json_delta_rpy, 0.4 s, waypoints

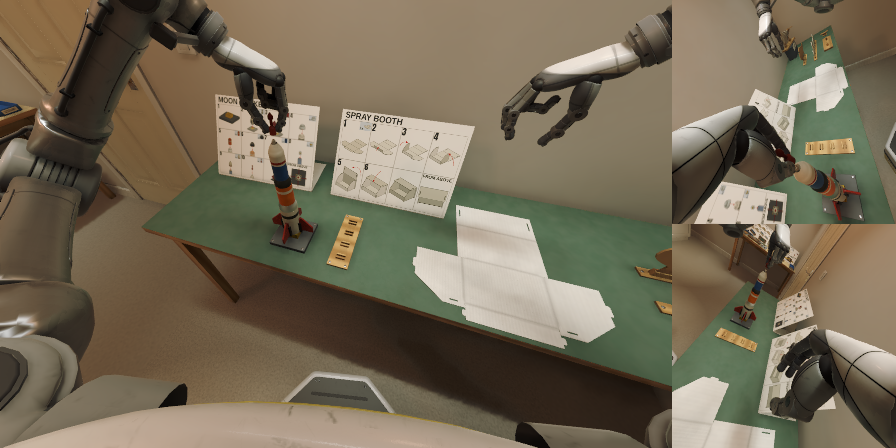R 580 -329 373, 0 0 -100, 46 89 0, 40, tips 14 23 134, 26 78 135, 7 79 135, -11 44 72. L 577 181 370, 0 0 -100, -30 95 0, 1, tips 17 -39 134, 17 -64 135, 7 -48 68, -11 -46 61. Base. Camera 133 6 591, 65 6 -76, 9 -100 0

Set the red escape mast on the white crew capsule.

{"right": {"position": {"x": 0.1, "y": 0.3, "z": 0.1}, "rotation": {"roll": -0.1, "pitch": 0.0, "yaw": 0.0}, "grip": 0.39, "thumb": {"thumb_x": 0.0, "thumb_y": -0.4, "thumb_z": 0.1}, "index": {"index_x": -0.1, "index_y": 0.6, "index_z": 0.4}, "middle": {"middle_x": 0.1, "middle_y": -0.3, "middle_z": -0.8}, "ring": {"ring_x": 0.0, "ring_y": -0.7, "ring_z": -0.7}}, "left": {"position": {"x": 0.2, "y": 0.4, "z": -4.8}, "rotation": {"roll": -0.1, "pitch": -0.1, "yaw": 0.0}, "grip": 0.00, "thumb": {"thumb_x": 1.0, "thumb_y": -8.9, "thumb_z": -3.0}, "index": {"index_x": 1.3, "index_y": 8.1, "index_z": -2.3}, "middle": {"middle_x": 0.0, "middle_y": 0.0, "middle_z": -0.1}, "ring": {"ring_x": 0.0, "ring_y": 0.0, "ring_z": -0.1}}, "base": {"forward": 0.0, "left": -0.1, "turn_left": 0.0}}
